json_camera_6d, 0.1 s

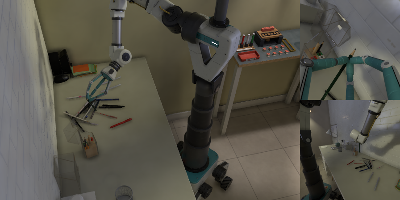R -316 -7 1793, -59 78 -22, -80 -51 32, 1, tips 0 -9 198, 5 3 199, -5 3 199. Base. Camera 1554, 0 -69 -72
{"arm": {"position": [-0.316, -0.007, 1.793], "rotation": [-0.139, -0.362, -0.922, -0.798, -0.510, 0.321], "gripper": 0.001, "thumb": [0.000, -0.009, 0.198], "index": [0.005, 0.003, 0.199], "middle": [-0.005, 0.003, 0.199]}, "base": [0.000, 0.000, 0.000]}

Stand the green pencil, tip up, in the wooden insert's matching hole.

{"arm": {"position": [-0.291, 0.011, 1.732], "rotation": [-0.057, -0.535, -0.843, -0.764, -0.520, 0.382], "gripper": 0.000, "thumb": [0.000, -0.004, 0.197], "index": [-0.003, -0.002, 0.196], "middle": [0.003, -0.002, 0.196]}, "base": [0.000, 0.000, 0.000]}
